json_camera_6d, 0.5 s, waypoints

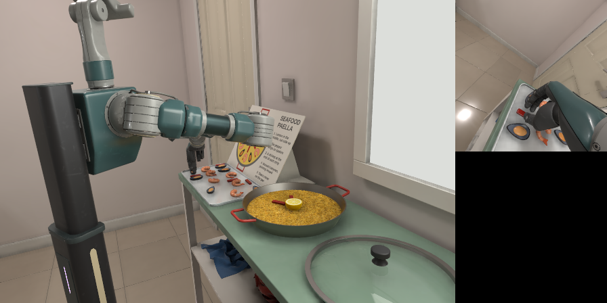R -145 74 1378, 6 96 27, -29 -24 93, 7, tips 15 37 124, 24 58 125, 6 58 125, -10 40 66, -21 39 59. Base. Camera 475, -7 -96 -27
{"arm": {"position": [-0.145, 0.074, 1.378], "rotation": [-0.955, 0.137, -0.261, -0.288, -0.245, 0.926], "gripper": 0.007, "thumb": [0.015, 0.037, 0.124], "index": [0.024, 0.058, 0.125], "middle": [0.006, 0.058, 0.125], "ring": [-0.010, 0.040, 0.066], "little": [-0.021, 0.039, 0.059]}, "base": [0.000, 0.000, 0.000]}

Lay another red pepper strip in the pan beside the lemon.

{"arm": {"position": [-0.144, 0.089, 1.382], "rotation": [-0.955, 0.137, -0.262, -0.289, -0.246, 0.925], "gripper": 0.004, "thumb": [0.015, 0.036, 0.124], "index": [0.024, 0.056, 0.125], "middle": [0.006, 0.056, 0.125], "ring": [-0.010, 0.040, 0.067], "little": [-0.021, 0.039, 0.059]}, "base": [0.000, 0.000, 0.000]}
